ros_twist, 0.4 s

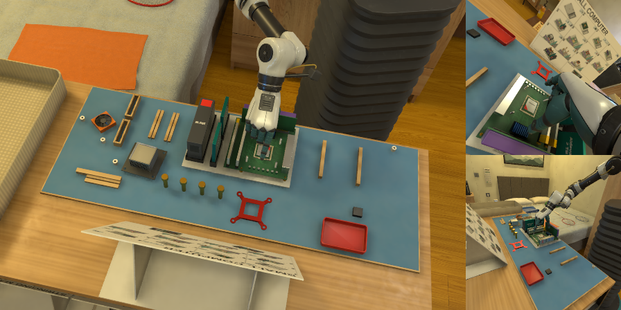R 389 -438 97, 2 -1 -100, 94 -34 2, 71, tips 16 -12 123, 15 104 124, 6 44 74, -10 40 66, -21 39 59. Base. Camera 1094 -677 1113, -54 12 -83, 15 99 5

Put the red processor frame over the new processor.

twist: {linear: {x: 0.123, y: -0.037, z: -0.026}, angular: {x: 0.06, y: -0.01, z: 0.00}}
gripper: {position: 0.048}
thumb: {thumb_x: 0.000, thumb_y: 0.044, thumb_z: -0.003}
index: {index_x: 0.000, index_y: -0.035, index_z: 0.003}
middle: {middle_x: 0.000, middle_y: 0.000, middle_z: 0.000}
ring: {ring_x: 0.000, ring_y: 0.000, ring_z: 0.000}
little: {little_x: 0.000, little_y: 0.000, little_z: 0.000}
cmd_vel: {linear: {x: 0.000, y: 0.000}, angular: {z: 0.000}}
